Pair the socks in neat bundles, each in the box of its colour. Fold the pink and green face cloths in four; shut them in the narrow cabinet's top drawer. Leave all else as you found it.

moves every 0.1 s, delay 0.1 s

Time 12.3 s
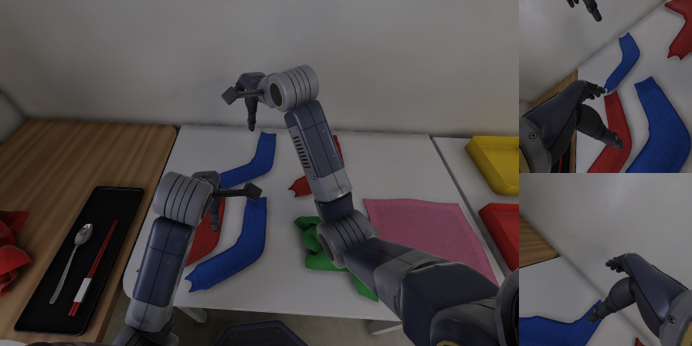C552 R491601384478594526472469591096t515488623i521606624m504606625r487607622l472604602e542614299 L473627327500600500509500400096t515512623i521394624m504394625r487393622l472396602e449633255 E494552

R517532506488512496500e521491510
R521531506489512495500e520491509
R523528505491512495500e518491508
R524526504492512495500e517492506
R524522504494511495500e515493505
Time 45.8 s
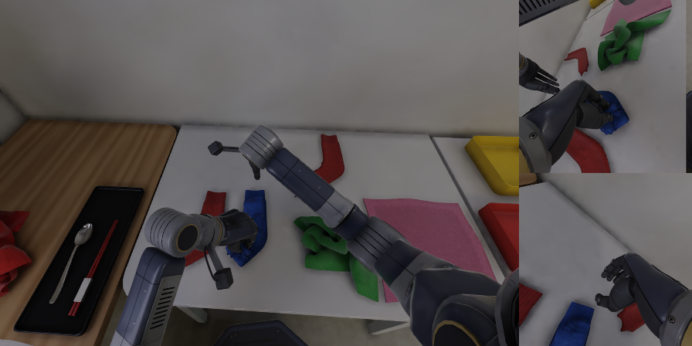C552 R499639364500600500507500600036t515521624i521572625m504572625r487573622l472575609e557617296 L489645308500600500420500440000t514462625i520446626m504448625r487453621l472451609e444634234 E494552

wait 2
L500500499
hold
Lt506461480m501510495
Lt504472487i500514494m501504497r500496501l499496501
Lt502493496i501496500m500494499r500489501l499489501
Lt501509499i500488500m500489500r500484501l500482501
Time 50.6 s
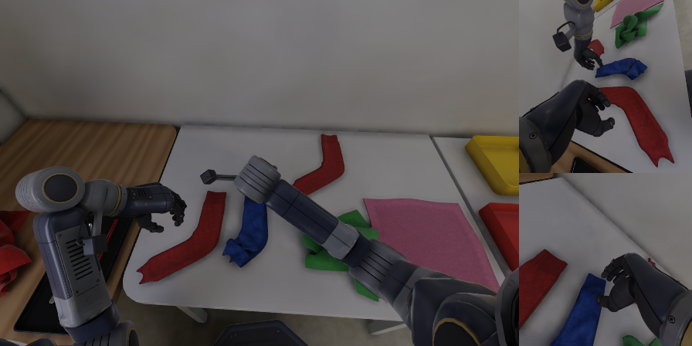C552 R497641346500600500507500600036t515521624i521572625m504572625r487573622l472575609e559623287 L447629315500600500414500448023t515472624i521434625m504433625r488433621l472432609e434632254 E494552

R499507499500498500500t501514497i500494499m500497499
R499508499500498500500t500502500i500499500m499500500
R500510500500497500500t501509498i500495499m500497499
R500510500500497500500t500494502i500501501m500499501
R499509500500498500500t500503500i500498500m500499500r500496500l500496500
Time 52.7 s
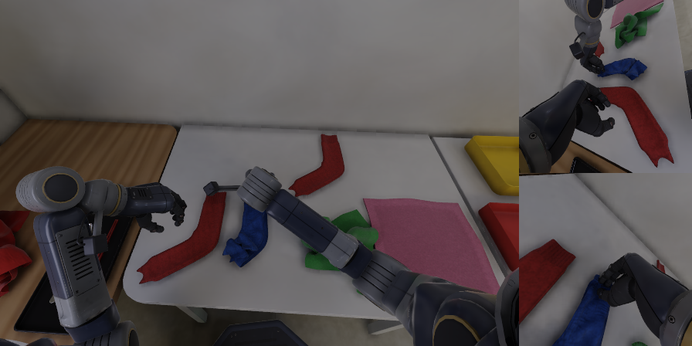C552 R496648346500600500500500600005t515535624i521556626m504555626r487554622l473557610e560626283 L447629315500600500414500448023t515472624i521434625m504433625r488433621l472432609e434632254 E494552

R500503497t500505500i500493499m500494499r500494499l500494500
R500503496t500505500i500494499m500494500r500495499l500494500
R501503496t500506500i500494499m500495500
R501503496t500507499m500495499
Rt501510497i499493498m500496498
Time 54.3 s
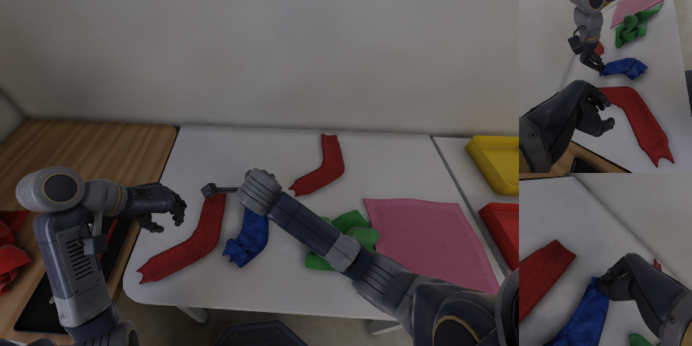C552 R496645342500600501501499600000t514544624i522549625m505552627r487547621l472549610e559626282 L447629315500600500414500448023t515472624i521434625m504433625r488433621l472432609e434632254 E494552

R500484490505504500500e499498503
R499486488505505500500
R499487488505505500500
R500489488505504499500
R500491489504503499500
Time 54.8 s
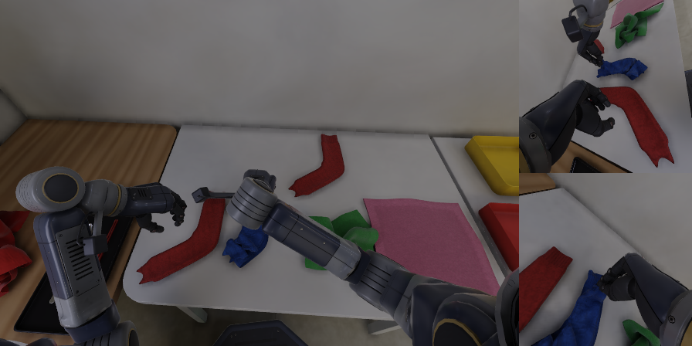C552 R495637337501600510509490599000t514544624i522549625m505552627r487547621l472549610e558626283 L447629315500600500414500448023t515472624i521434625m504433625r488433621l472432609e434632254 E494552

R500493492503502500500
R500496495502502500500
R500498497
hold
hold
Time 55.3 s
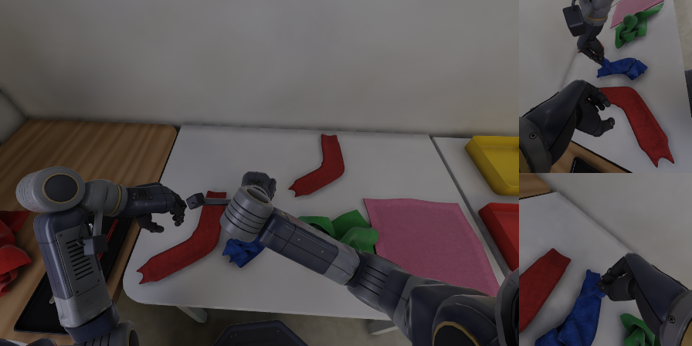C552 R495634334502599514512486598000t514544624i522549625m505552627r487547621l472549610e557626282 L447629315500600500414500448023t515472624i521434625m504433625r488433621l472432609e434632254 E494552

R500498494501501500500
R500496489503503500500
R499495483505505499500
R498495479507507498500
R497496478507508498500
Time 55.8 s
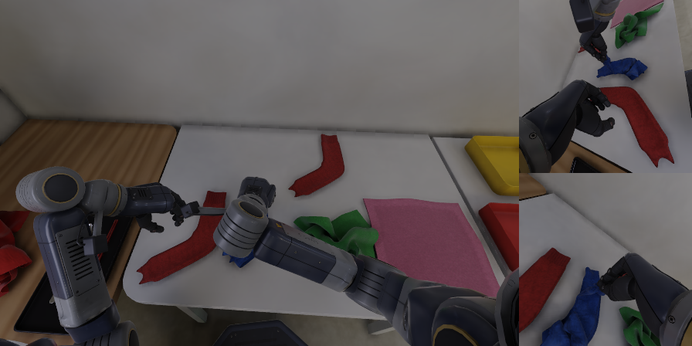C552 R495633329504598519518480596000t514544624i522549625m505552627r487547621l472549610e555627281 L447629315500600500414500448023t515472624i521434625m504433625r488433621l472432609e434632254 E494552

R496498479506508499500e488503494
R494502479505508499500e483508481
R494506479505509499500e479512467
R495509480504509498500e480512463
R495510481504509498500e483508466
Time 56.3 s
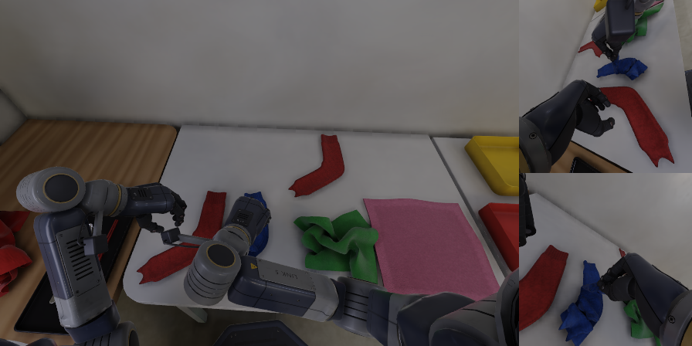C552 R492634318510595529532470590000t514544623i522549625m505552627r487547621l472549610e547630273 L447629315500600500414500448023t515472624i521434625m504433625r488433621l472432609e434632254 E494552

R495511483503508499500e486505471
R495513486502506499500e489503476
R495513488501505500500e492502483
R496512490500505500500e493500489
R497510493e495500493
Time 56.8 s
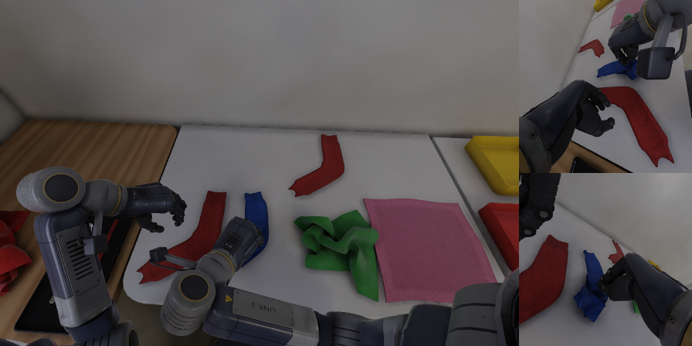C552 R489640311516594531543466583000t514544623i522549625m505552627r487547621l472549610e540633258 L447629315500600500414500448023t515472624i521434625m504433625r488433621l472432609e434632254 E494552

R497508496500502500500e497500495
hold
R500501498
hold
hold
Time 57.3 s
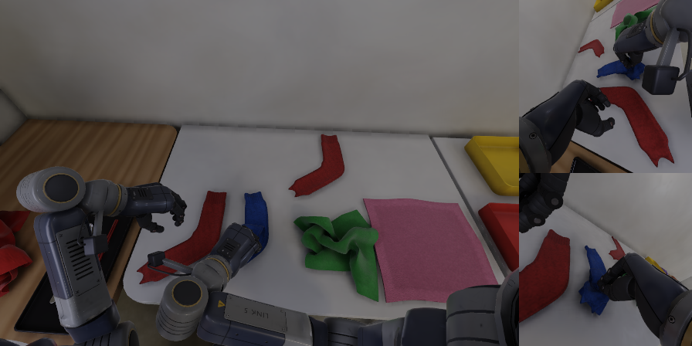C552 R488643309517594530545466582000t514544623i522549625m505552627r487547621l472549610e539633256 L447629315500600500414500448023t515472624i521434625m504433625r488433621l472432609e434632254 E494552

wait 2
Rt505529485i497483492m500487493r500501501l500501500
R501499500t503514494i498496498m499496496r500508501l499507501
Rt502493500i499509500m499510500r499517502l499513501
Rt502484501i501515500m499515500r500513500l500516500
Rt503480502i500517501m500512499l501511499
Ri500511500m500505498r501505499l501507499
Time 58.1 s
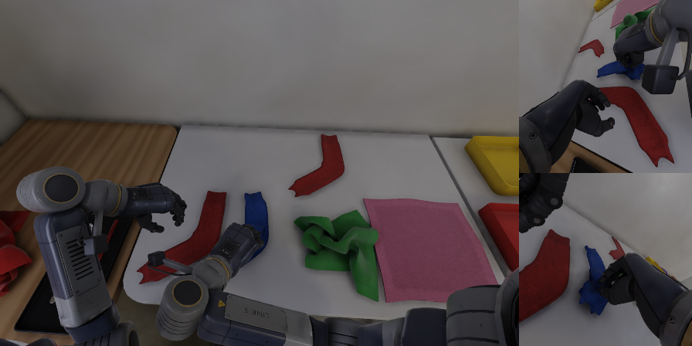C552 R488643309517594530545466582011t515535624i522560625m504564627r487562622l472563610e539633256 L447629315500600500414500448023t515472624i521434625m504433625r488433621l472432609e434632254 E494552

Rt500496500i499503499
Ri500499499
hold
R500499499t500501500
Rt500503500r500496500l500496500
Rt500507499i499498500m500499500
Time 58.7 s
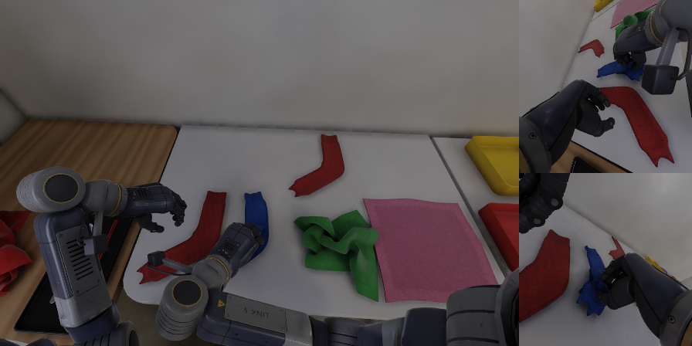C552 R488643309517594530545466582023t515528624i521566625m504566625r488566622l472568609e538633256 L447629315500600500414500448023t515472624i521434625m504433625r488433621l472432609e434632254 E494552

Rt501508498i499497499m500498499r500496500l500496500
hold
Rt500501500i500499500m500499500r500498500l500498500
Rt499493502i501502501m500501501r500504500l500504500
Rr500505500
hold
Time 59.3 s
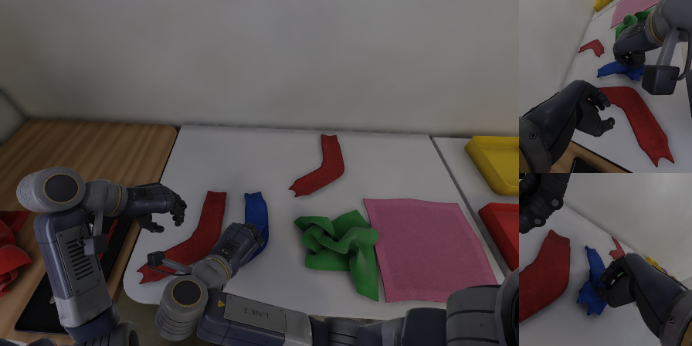C552 R488643309517594530545466582015t515534623i521564625m504564625r488562622l472564609e538633256 L447629315500600500414500448023t515472624i521434625m504433625r488433621l472432609e434632254 E494552

Ri500501500
R501498499t500496500i500503500m500503500r500503500l500503500
R500491498t500488500i500511500m500511500r500510500l500511500e495500494
R499484497t500488500i500511500m500512500r500511500l500512500e490499489
R500482498498498501500e492499492
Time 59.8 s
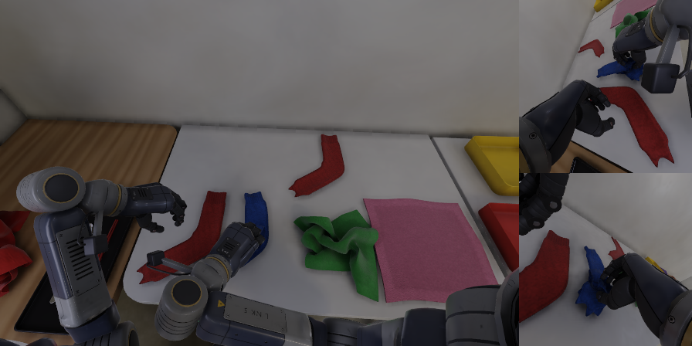C552 R488642309517594530545466582029t515525625i521569625m504569625r488569622l472571610e537633255 L447629315500600500414500448023t515472624i521434625m504433625r488433621l472432609e434632254 E494552

R501482503496495502500
R504486513494492502500
R508490522493489503500
R511493529493488503500
R512494533493488503500
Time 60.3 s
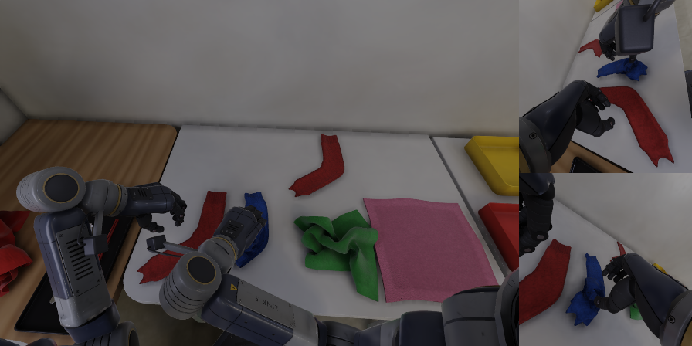C552 R489634314510597523536475590046t515516624i521577625m504578625r488577622l472580609e536633254 L447629315500600500414500448023t515472624i521434625m504433625r488433621l472432609e434632254 E494552

R511496533492488503500
R509499531492488503500
R507505529493488502500
R506510528494489501500
R505513525494491501500
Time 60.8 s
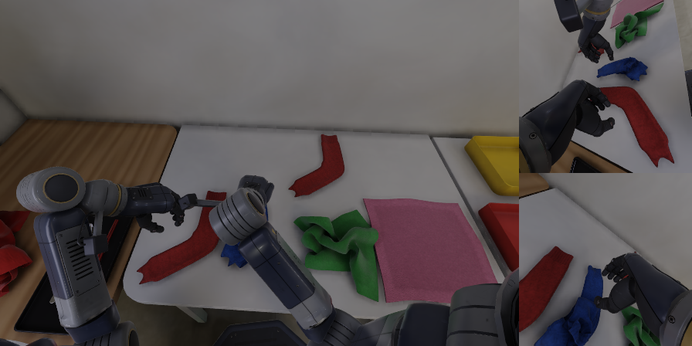C552 R494633331502600509515491598046t515516624i521577625m504578625r488577622l472580609e535632258 L447629315500600500414500448023t515472624i521434625m504433625r488433621l472432609e434632254 E494552

R504514521495492501500
R502512516497494501500
R502509511498496500500
R501505505499497500500
hold
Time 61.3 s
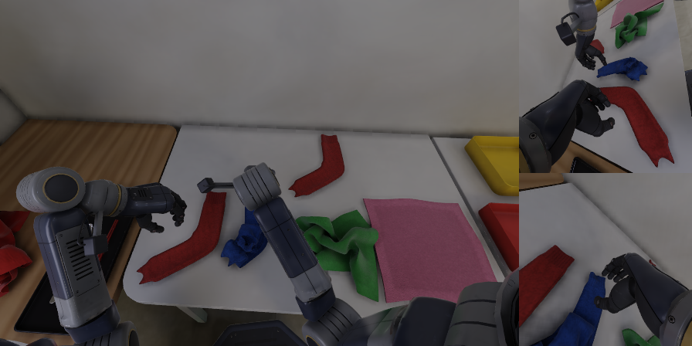C552 R495640342500600500501500600046t515516624i521577625m504578625r488577622l472580609e533631262 L447629315500600500414500448023t515472624i521434625m504433625r488433621l472432609e434632254 E494552

hold
hold
R500500501t500506500i500495500m500495500r500495500l500493500
R499502504500499500500l500491500
R499504507500497500500t500506500m500495500r500495500l500496500
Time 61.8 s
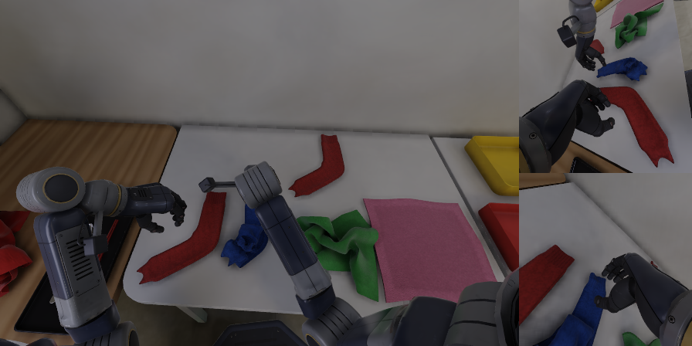C552 R495641343500600500500500600040t515519625i521574625m504575625r488575622l472576610e533631262 L447629315500600500414500448023t515472624i521434625m504433625r488433621l472432609e434632254 E494552

R499506508500497500500t500505500i500496500m500495500r500495500l500497500
R499507507500497500500i500496500m500495500
R500508505500497500500t501507499m500498500
R500508503t500501500m500498500
R500509501500499500500t500506499i500497500m500498500
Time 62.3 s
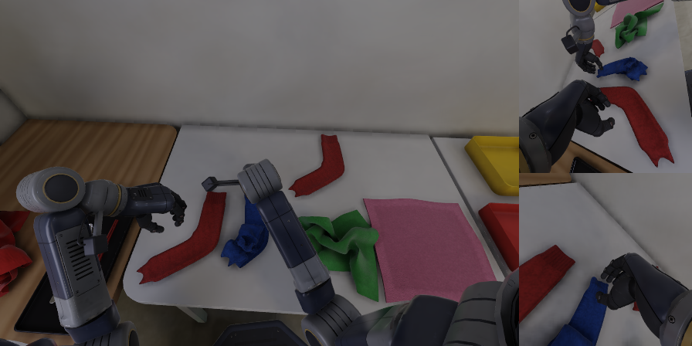C552 R495645347501600500494500600026t515527624i521568625m504569625r488569622l472571610e533631263 L447629315500600500414500448023t515472624i521434625m504433625r488433621l472432609e434632254 E494552

R500509500t500498500i500499500m500499500
R501508500
R501506500i500501500
R501504499
hold
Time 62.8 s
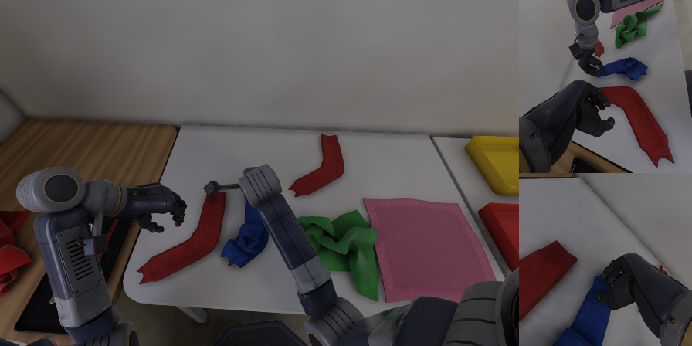C552 R495649348501600500493501600026t515526624i521567625m504568625r488569622l472571610e535631262 L447629315500600500414500448023t515472624i521434625m504433625r488433621l472432609e434632254 E494552

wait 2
R500500498t500502501i500497500m500496500r500495500l501495500
R500500497t500503500i500496500m500495500
R501501497t500504500i500496500m500495500r500494500l500495500
R501501497t500504500i500496500m500495500r500494500l500494500
R501500497i500496500m500495500r500494500l500494500
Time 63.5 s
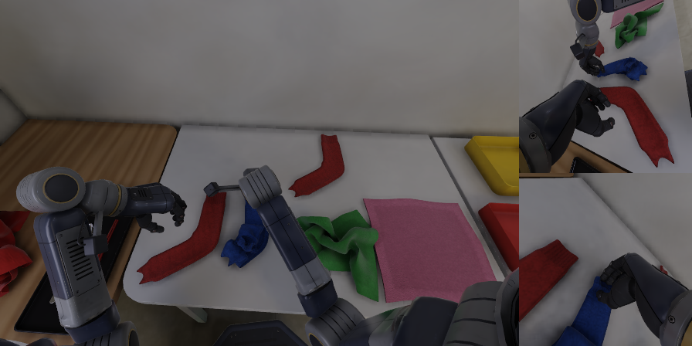C552 R495649347500600500493501600019t515529624i521564625m504563625r488564622l473566610e535632262 L447629315500600500414500448023t515472624i521434625m504433625r488433621l472432609e434632254 E494552

R501501497t500503500i500496500m500495500r500494500l500494500
R501501497t500504500i500495500m500495500r500494500l500494500
R501500497i500495500m500495500r500494500l500494500
R501500497t500503500i500495500m500495500r500494500l500494500
R501501497t500504500i500495500m500494500r500494499l500494500
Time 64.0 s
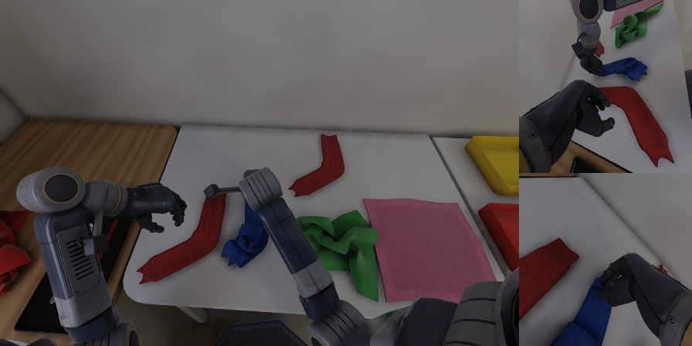C552 R495649346501600499493501600006t515535624i521557625m504555626r488554622l472557610e536632261 L447629315500600500414500448023t515472624i521434625m504433625r488433621l472432609e434632254 E494552

R501501497t499504500i500495500m500494500r500495499l500494499
R501500497t499504500i500494499m500494499
Rt500505500i500494499r500498500
Rt500506500i499494499
Rt501508497m501496498
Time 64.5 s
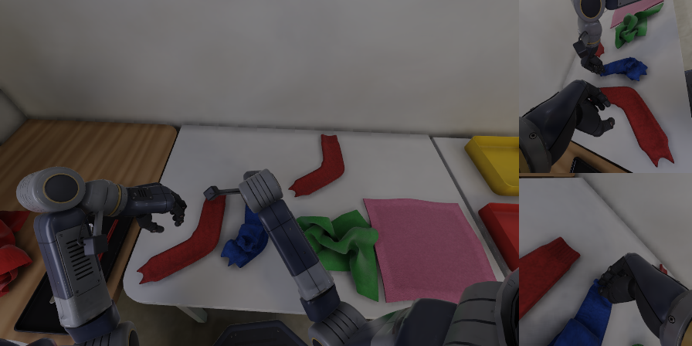C552 R495649345500600500493500600000t515538625i522552626m503550626r488547621l472549609e536632260 L447629315500600500414500448023t515472624i521434625m504433625r488433621l472432609e434632254 E494552

Rt502522491i498487495m501492496
Rt504534483i498480491m502488494
R501498499t505537481i498479490
R501494498i498479490m503489494
R500489497t505537481
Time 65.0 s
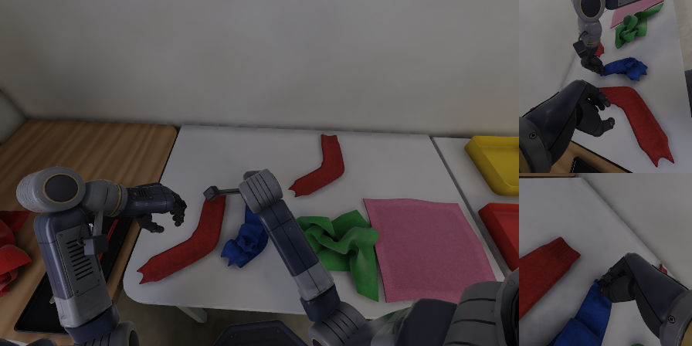C552 R495649344501600499493501600000t515539625i520552626m502547626r488547621l472549609e536632260 L447629315500600500414500448023t515472624i521434625m504433625r488433621l472432609e434632254 E494552

R500485495501500501500
R500484493503501501500
R501485492504502500500
R501486491504503500500
R500487490504503500500
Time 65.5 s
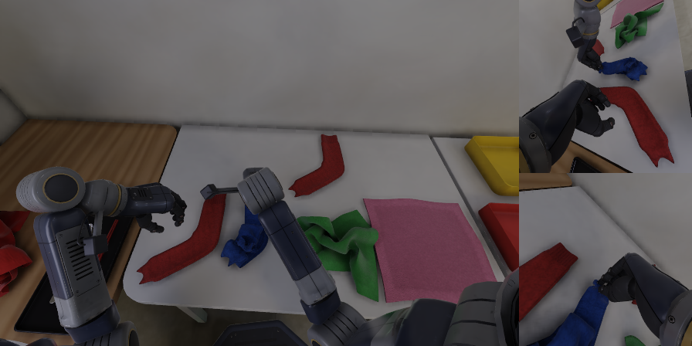C552 R495642342500600503495497600000t515540625i521552626m502548626r488547621l472549609e536632260 L447629315500600500414500448023t515472624i521434625m504433625r488433621l472432609e434632254 E494552

R501488490504503500500
R501490491503502500500
R500493492502501500500
R500495494502501500500
hold
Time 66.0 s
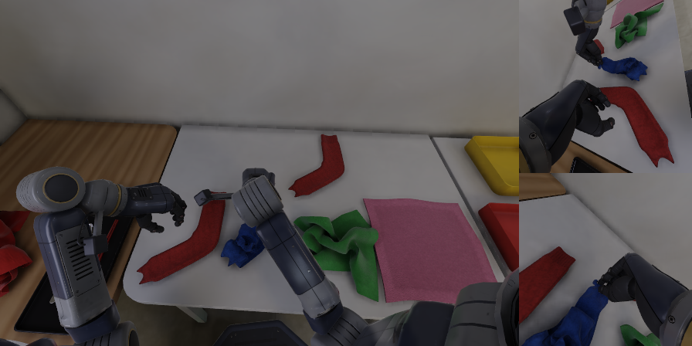C552 R495636338500600510499490600000t515540625i521552626m502548626r488547621l472549609e537633258 L447629315500600500414500448023t515472624i521434625m504433625r488433621l472432609e434632254 E494552

R501499499
hold
hold
R501496495500502500500
R500492490500503500500
R499489485500504500500
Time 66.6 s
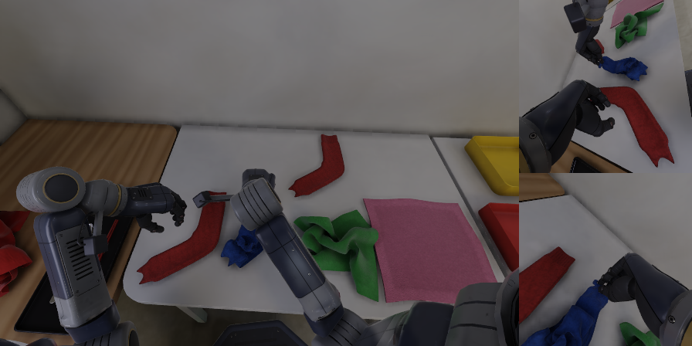C552 R495635336500599510501490599000t515540625i521552626m502548626r488547621l472549609e537633258 L447629315500600500414500448023t515472624i521434625m504433625r488433621l472432609e434632254 E494552

R500488481500505500500
R499491479500506500500
R498495479499506500500
R497499478499506500500
R497502477499506500500
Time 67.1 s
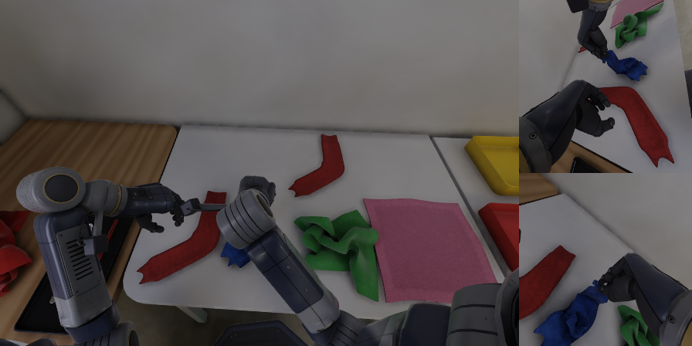C552 R494630327501599510511490599000t515540625i521552626m502548626r488547621l472549609e536633257 L447629315500600500414500448023t515472624i521434625m504433625r488433621l472432609e434632254 E494552

R496504477499506500500
R495505478499506500500
R495507479498507500500
R495510480497507501500
R495513482496507501500
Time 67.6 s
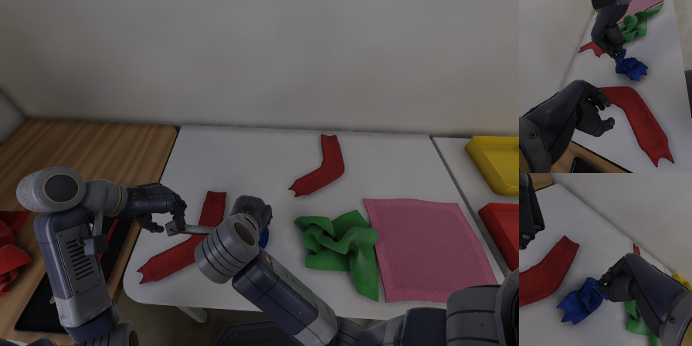C552 R491633314502600508523492597000t515540625i521552626m502548626r488547621l472549609e537633255 L447629315500600500414500448023t515472624i521434625m504433625r488433621l472432609e434632254 E494552

R495514484496506501500
R496514488496505501500
R497513491497505501500
R498510494498504501500
R499507496499502501500
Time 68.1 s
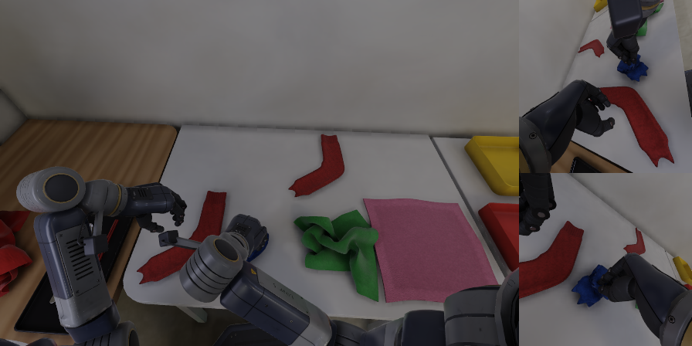C552 R489640307501600501534499594000t515540625i521552626m502548626r488547621l472549609e538633254 L447629315500600500414500448023t515472624i521434625m504433625r488433621l472432609e434632254 E494552

R500504498499501500500
hold
hold
R498502497500502500500
R496504496500505500500
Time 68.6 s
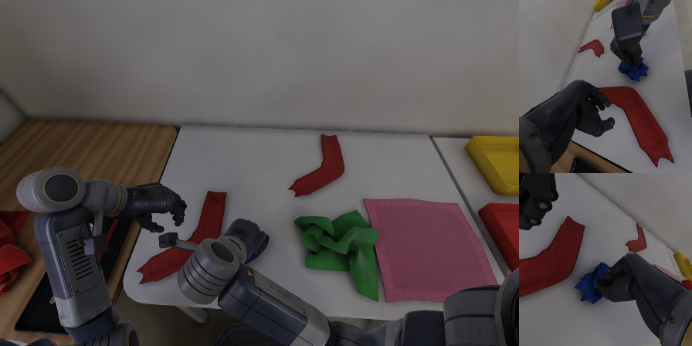C552 R488643306500600500536500593000t515540625i521552626m502548626r488547621l472549609e538633253 L447629315500600500414500448023t515472624i521434625m504433625r488433621l472432609e434632254 E494552

R496504496500506501500
R497504496500505501500i497478489
R498503497500503500500
hold
Ri496478490
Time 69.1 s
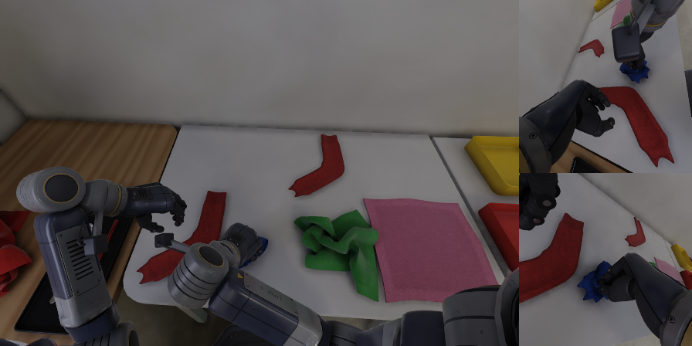C552 R486645304500600500544500590000t515541625i523552626m502548626r488547621l472549609e536633254 L447629315500600500414500448023t515472624i521434625m504433625r488433621l472432609e434632254 E494552

hold
hold
hold
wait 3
R499500497
R497500495t504527487i497484493m502494496r499504501l500504501
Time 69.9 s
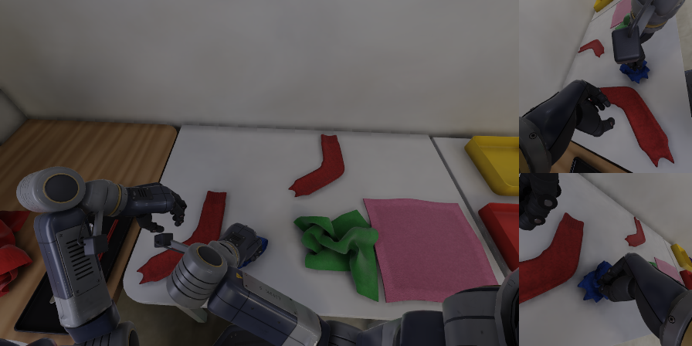C552 R486645304500600500544500590000t515541625i522552626m502548626r488547621l472549609e536633254 L447629315500600500414500448023t515472624i521434625m504433625r488433621l472432609e434632254 E494552

R496500494t501507496i499500499m502507499r499512501l499511501e496500495
R496500494t500488500i499508499m501515500r499516501l499517501e496500493
R496501494t500483501i499515500m502518500r500515500l500517500e497499495
R497501494t501481501i499518500m502516500r501508499l501510499e497499496
R497500494t500491500i499514498m502513499r501507499l502506499e497500495
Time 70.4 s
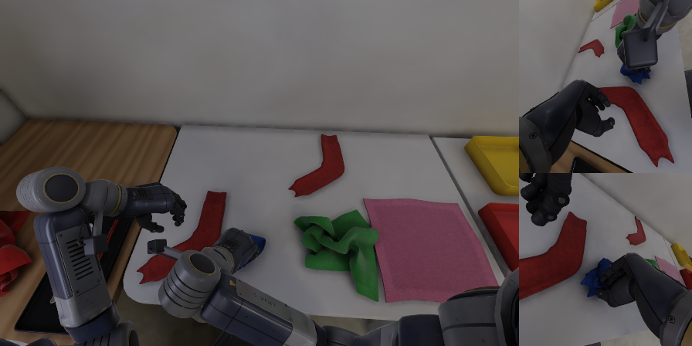C552 R483645301500600500544500590019t515529625i521563626m504564625r487564622l471567610e535633252 L447629315500600500414500448023t515472624i521434625m504433625r488433621l472432609e434632254 E494552

R497500494t500498500i499509498m501508499e497500496
R496501494i500504498e497499496
R496501495i500499500e497499496
R496500494t500501500i501496501m500499501e497500496
R497500494i501495502m499498501e498500497
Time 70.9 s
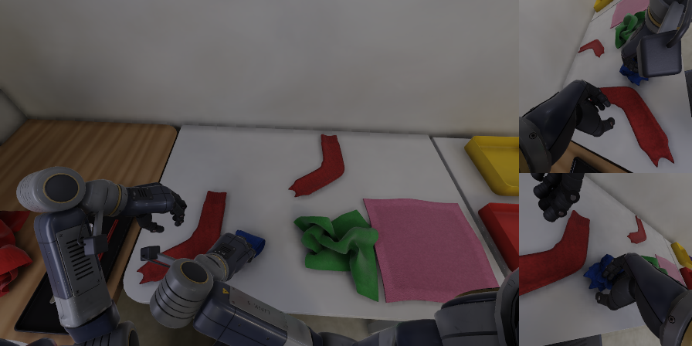C552 R481645298500600500544500590034t515525625i520573624m505574624r488569621l473571609e533632249 L447629315500600500414500448023t515472624i521434625m504433625r488433621l472432609e434632254 E494552

Ri501495501m499497501e499500498
Ri500496501m499497501
R500501499i500497500m500497500
Rm500497500
R501500499
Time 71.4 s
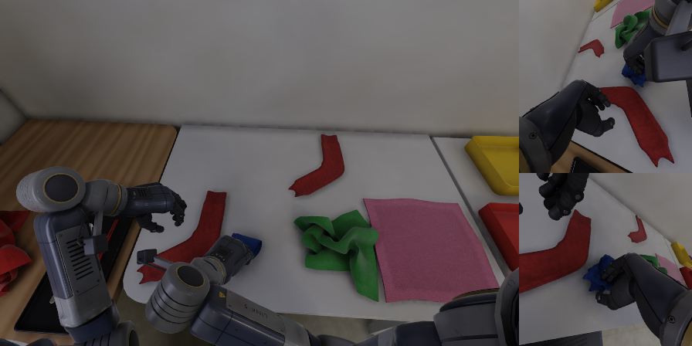C552 R480646297500600500544500590029t515525625i521568626m504570625r488569621l473571609e532632248 L447629315500600500414500448023t515472624i521434625m504433625r488433621l472432609e434632254 E494552

Rm500498500
hold
R500496500e497499496
R500486500i499500500e488496488
R501477500500499500500e483494484
R503474501500498500500i500501500m500501500e483494487
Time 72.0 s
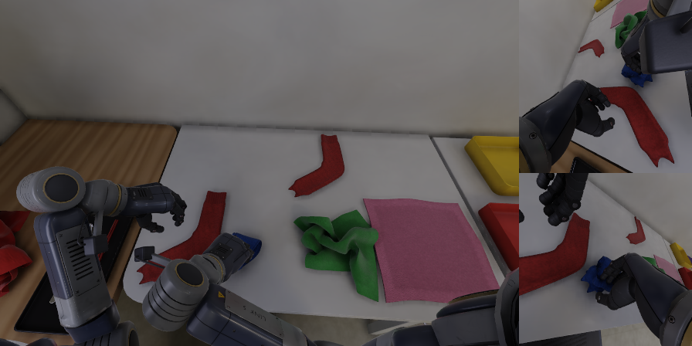C552 R480642298500600499544500590027t515525625i521567626m504567625r488569621l473571609e530631246 L447629315500600500414500448023t515472624i521434625m504433625r488433621l472432609e434632254 E494552

R507475507500496500500e487496494
R515479519501494500500e494498502
R523483529501493500500
R528487536500493500500
R531489540500493500500
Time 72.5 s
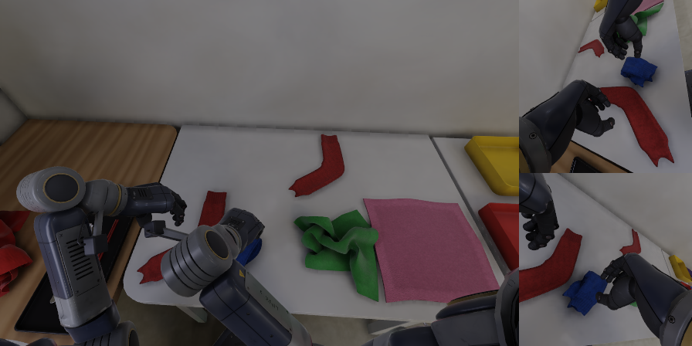C552 R488630308500600500534500594028t515525625i521568626m504568625r488569621l473571609e524630244 L447629315500600500414500448023t515472624i521434625m504433625r488433621l472432609e434632254 E494552

R531492540500492500500
R530495538501493500500
R529498535501495500500
R529499532501496500500
R529500531501497500500
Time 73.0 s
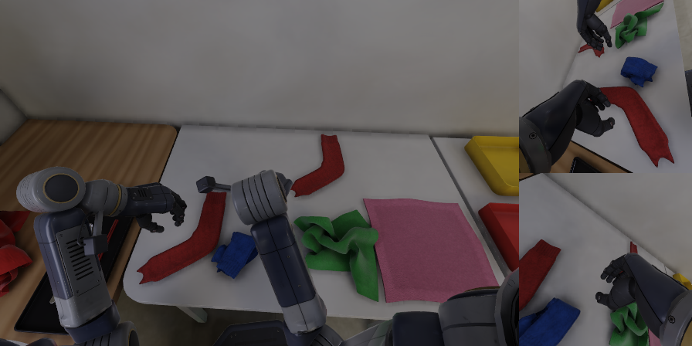C552 R504627329500600499523501597028t515525625i521568626m504568625r488569621l473571609e523629252 L447629315500600500414500448023t515472624i521434625m504433625r488433621l472432609e434632254 E494552

R530500531501497500500
R531499530500497500500
R531499530500497500500e491493519
R531500530501497500500e492493521
R531500530501497500500e495493524
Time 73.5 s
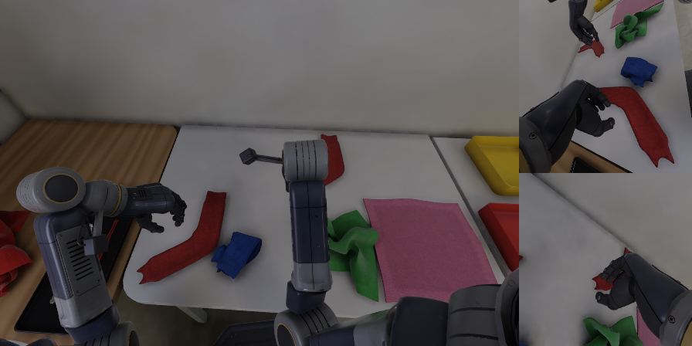C552 R521627346500600499517501599028t515525625i521568626m504568625r488569621l473571609e520627262 L447629315500600500414500448023t515472624i521434625m504433625r488433621l472432609e434632254 E494552

R531500530501497500500e497491526
R530500530501497500500
R529500530501497500500
R528500531500497500500
R526500532500497500500
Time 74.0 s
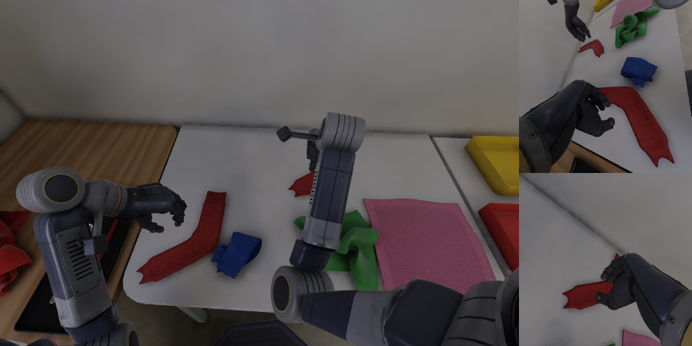C552 R538628364500600499511501599028t515525625i521568626m504568625r488569621l473571609e519621276 L447629315500600500414500448023t515472624i521434625m504433625r488433621l472432609e434632254 E494552

R524500532501498500500
R522501532501499500500
R521504532501499500500
R520508533
R519513533
